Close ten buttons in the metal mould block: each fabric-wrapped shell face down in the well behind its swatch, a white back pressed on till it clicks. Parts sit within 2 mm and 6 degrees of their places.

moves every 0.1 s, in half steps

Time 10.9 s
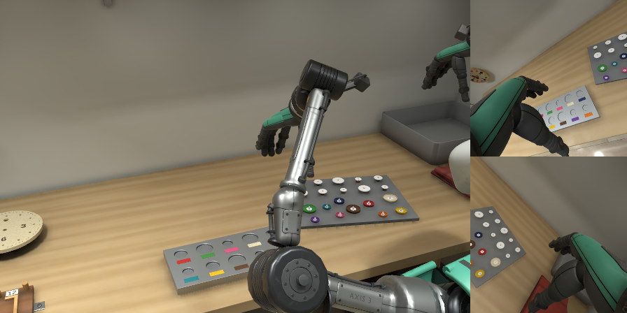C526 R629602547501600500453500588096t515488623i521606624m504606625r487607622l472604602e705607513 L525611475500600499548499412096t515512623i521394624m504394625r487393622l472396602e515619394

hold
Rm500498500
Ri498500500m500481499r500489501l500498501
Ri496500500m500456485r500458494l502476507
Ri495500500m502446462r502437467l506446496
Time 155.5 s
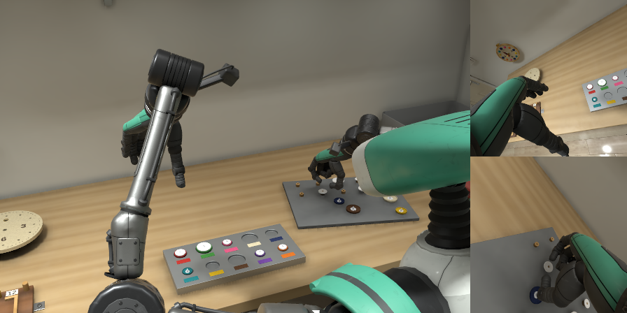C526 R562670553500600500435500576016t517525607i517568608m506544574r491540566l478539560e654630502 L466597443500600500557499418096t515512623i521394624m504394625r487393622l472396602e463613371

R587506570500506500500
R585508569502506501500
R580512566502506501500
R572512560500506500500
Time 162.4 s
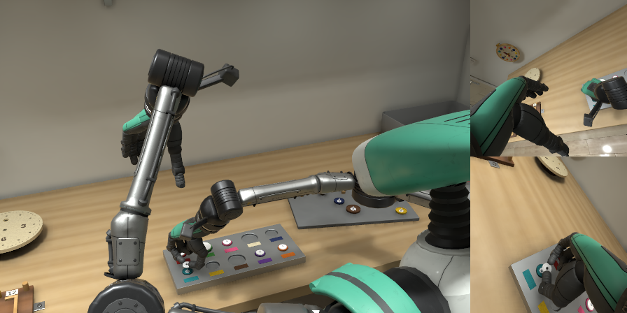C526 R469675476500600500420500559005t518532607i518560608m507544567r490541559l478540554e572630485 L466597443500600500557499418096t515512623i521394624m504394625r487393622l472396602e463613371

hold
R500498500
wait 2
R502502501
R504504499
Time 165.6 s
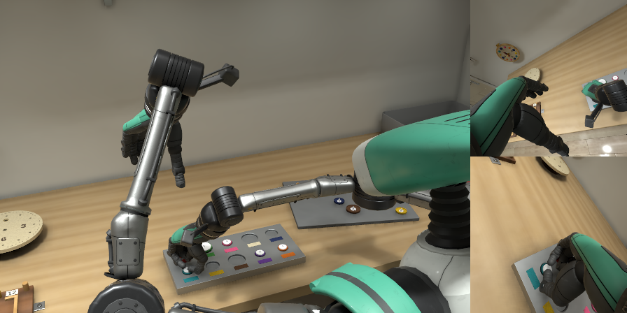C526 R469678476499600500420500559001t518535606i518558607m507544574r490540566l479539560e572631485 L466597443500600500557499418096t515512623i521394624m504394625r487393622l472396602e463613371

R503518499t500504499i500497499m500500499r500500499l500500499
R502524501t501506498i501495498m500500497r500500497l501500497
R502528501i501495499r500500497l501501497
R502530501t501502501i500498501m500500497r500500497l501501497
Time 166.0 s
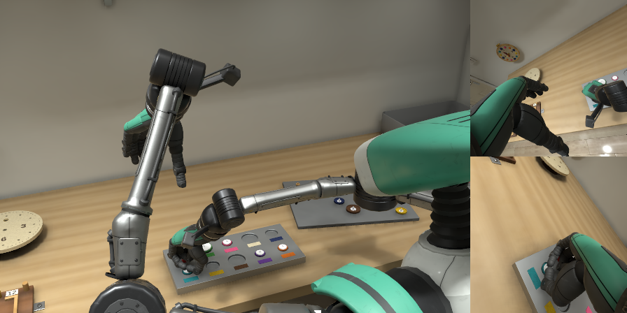C526 R470679476498600500420499559000t518539603i520554604m507544571r490540563l479539557e572632485 L467597442500600500557500418096t515512623i521394624m504394625r487393622l472396602e463613371

R500532500t500499502i499500502m500500497r500500497l500500498
Rm500500497l500500498
Rm500500497r500500497l500500498
Rm500500497r500501498l500501498
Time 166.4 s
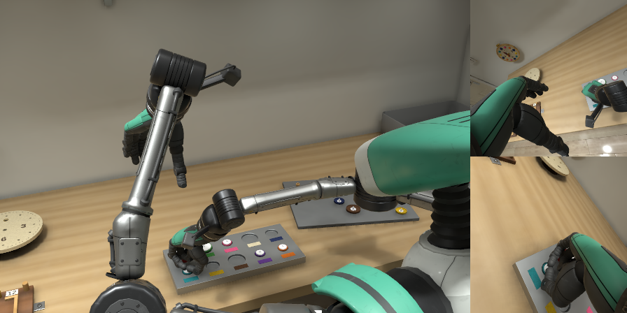C526 R469679476498600500420498559000t517538602i520554603m507544566r490540559l479540554e572632485 L467597442500600500557500418096t515512623i521394624m504394625r487393622l472396602e463613371

Rm500501498
R502532501m500501500r499502500
R502536501
R502538501l500500501
hold
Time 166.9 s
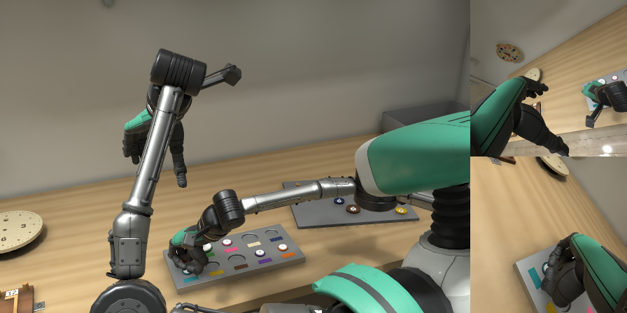C526 R469680476498600500420498559000t517538602i519554603m507545566r490542559l478541553e572632485 L467597442500600500557500418096t515512623i521394624m504394625r487393622l472396602e463613371

hold
Rt501500503m500499501
Rt501501503i500499503
Rt501502502i500498502
hold
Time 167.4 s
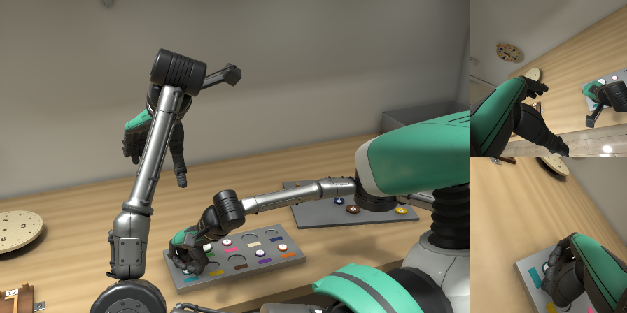C526 R469680476498600500420498559000t517538602i520554603m507544567r490542559l478541554e572632485 L467597442500600500557500418096t515512623i521394624m504394625r487393622l472396602e463613371

R501530503t501501501i500499501
R501520503t500500501i500499500
R502508501t500499500i500501500
R502494501t500498501i500502501
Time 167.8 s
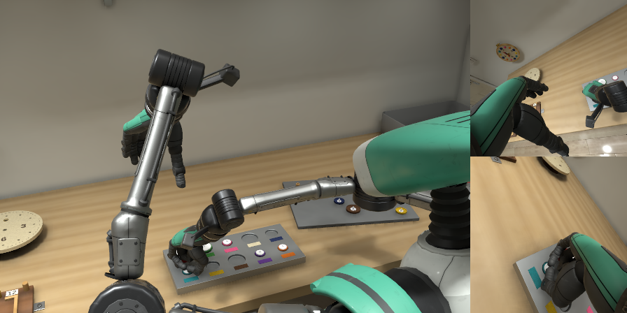C526 R470680476499600500420500559000t517538601i520555602m507544567r490542559l478541554e572632485 L466597443500600500557499418096t515512623i521394624m504394625r487393622l472396602e463613371

R500482500i500501501
R500472500t500497501i499503501m500500501r500500501l500500501
R512470502t500490503i498510503m500500504r500498503l501499503
R528474510t499486503i497515503m500500505r500498504l501498503
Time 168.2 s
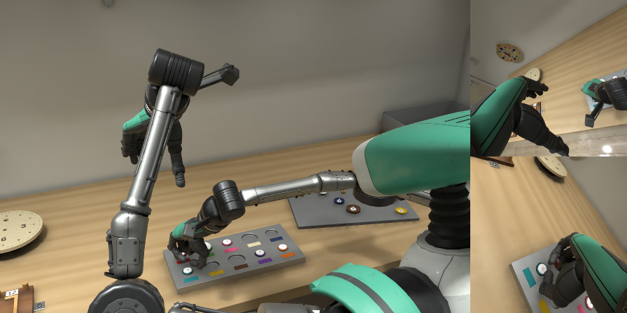C526 R471674476499600500420500559008t517530604i518562605m507544569r490541561l478540556e573629486 L466597443500600500557500418096t515512623i521394624m504394625r487393622l472396602e463613371

R548478520500502500500t499488503i498513503m499500505l501499504
R568482529r500499503l500499502
R585486535501504498500t500498501m500500502r500500502l500500502
R596488539r500500502
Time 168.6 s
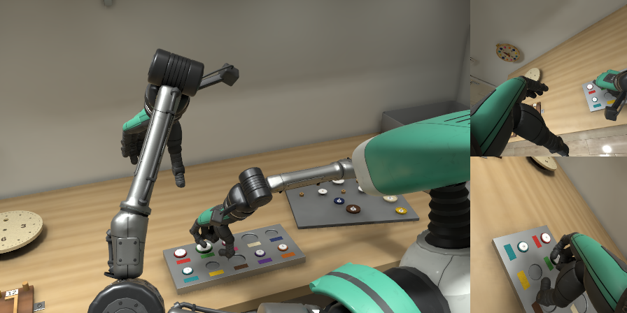C526 R484671482499600500421499561022t516521606i517572607m506543573r490540564l478539558e585627496 L466597443500600500557499418096t515512623i521394624m504394625r487393622l472396602e463613371

R600492541498504499500i500501500m500500501
R602494541498504499500
R602496541499504497500e596510535
R602496541501504498500e599508526
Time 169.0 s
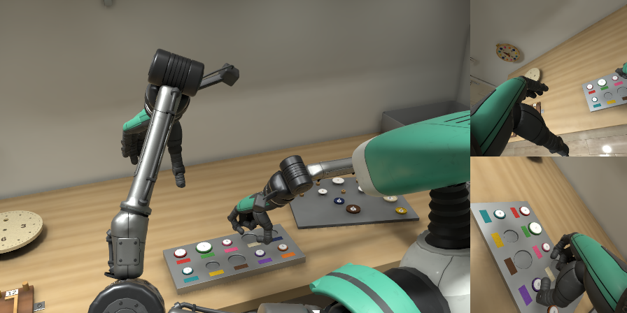C526 R508669492499600500423499564022t516521607i517573607m506543574r490540565l478539559e605627506 L466597443500600500557499418096t515512623i521394624m504394625r487393622l472396602e463613371

R600500541501504498500
R602496541501504498500
R603500540499504497500
R602500541
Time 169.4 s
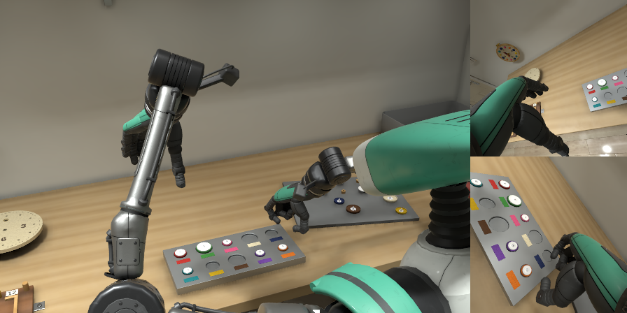C526 R530668501499600500425499566022t516521607i517573607m506543574r490540565l478539559e628628508 L466597443500600500557499418096t515512623i521394624m504394625r487393622l472396602e463613371

R600502541499504497500
R602502541
R600502541500504500500
R600502541500504500500
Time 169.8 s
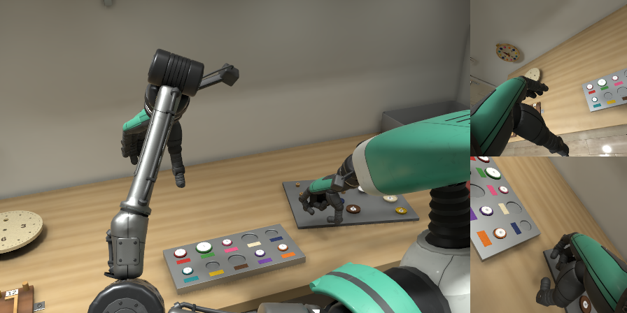C526 R552669510499600500427499568022t516521607i517573607m506543574r490540565l478539559e652629503 L466597443500600500557499418096t515512623i521394624m504394625r487393622l472396602e463613371

R601504539500504500500
R600504541501504498500
R600504541501504498500
R600506541498504499500
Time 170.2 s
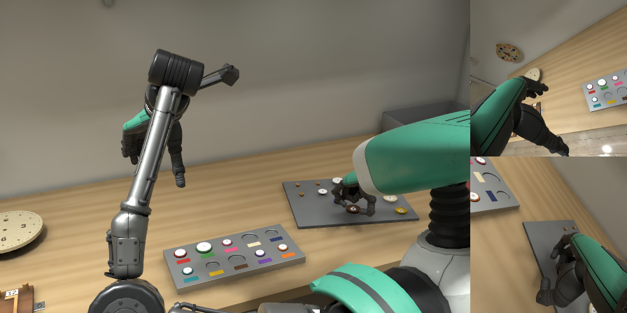C526 R571670518500600501429499570022t516521607i517573607m506543574r490540565l478539559e673629491 L466597443500600500557499418096t515512623i521394624m504394625r487393622l472396602e463613371

R600508541498504499500
R600510541500504500500
R596512539500504500500e553500432
R589514537501504498500
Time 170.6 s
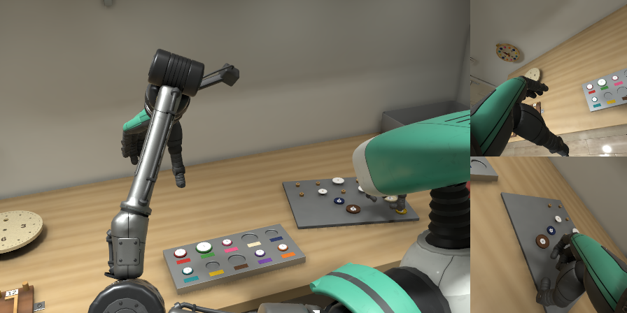C526 R594672528499600500431499572022t516521607i517573607m506543574r490540565l478539559e687628475 L466597443500600500557499418096t515512623i521394624m504394625r487393622l472396602e463613371

R576516532501504498500
R559518524500504500500
R543518516500504500500
R524518509
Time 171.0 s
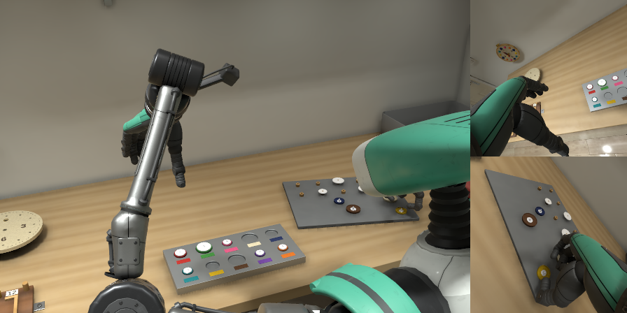C526 R606676532500600500433500574022t516521607i517573607m506543574r490540565l478539559e692628466 L466597443500600500557500418096t515512623i521394624m504394625r487393622l472396602e463613371

R511512506500502500500
hold
hold
hold
R501506498
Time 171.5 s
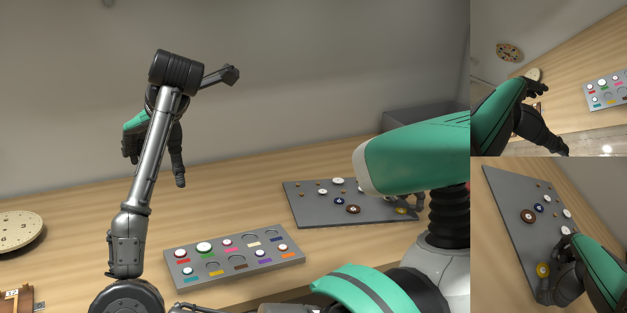C526 R607677533499600500433500574022t516521607i517573607m506543574r490540565l478539559e692628466 L466597443500600500557499418096t515512623i521394624m504394625r487393622l472396602e463613371

R500514500
R500518500
R500518500
R500514500
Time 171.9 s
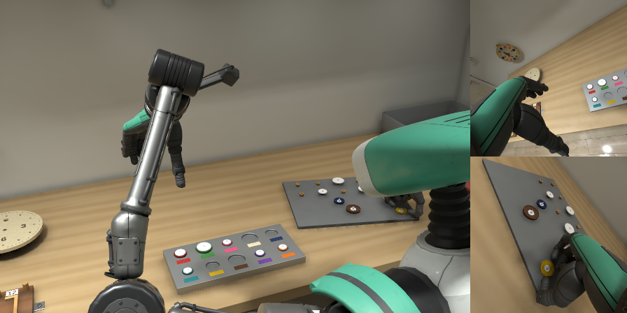C526 R607681533500600500433500574022t516521607i517573607m506543574r490540565l478539559e692628466 L466597443500600500557499418096t515512623i521394624m504394625r487393622l472396602e463613371

R500510500
hold
R501504498
Rt501503500i500498500
Rt501505500i500496500
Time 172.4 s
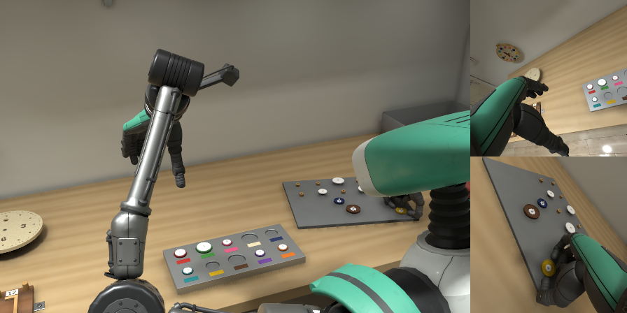C526 R607682533499600500433499574021t516522606i517572607m506543574r490540565l478539559e692628466 L466597443500600500557500418096t515512623i521394624m504394625r487393622l472396602e463613371

hold
Ri501496500
Ri500496501
Ri500496501
